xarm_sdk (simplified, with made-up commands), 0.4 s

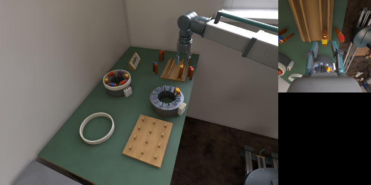R 755 -317 117, 0 0 -100, -100 -3 0, 40. Base. Camera 664 434 620, 33 -63 -70, -92 -38 -9
arm.set_servo_cartesian([754.6, -317.0, 116.7, 179.8, 0.1, -88.4])
arm.set_gripper_position(356)
base.move(0.0, 0.0, 0.0)

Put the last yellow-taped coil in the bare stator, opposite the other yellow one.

arm.set_servo_cartesian([754.7, -319.2, 112.9, 180.0, -0.1, -88.3])
base.move(0.0, 0.1, 0.0)
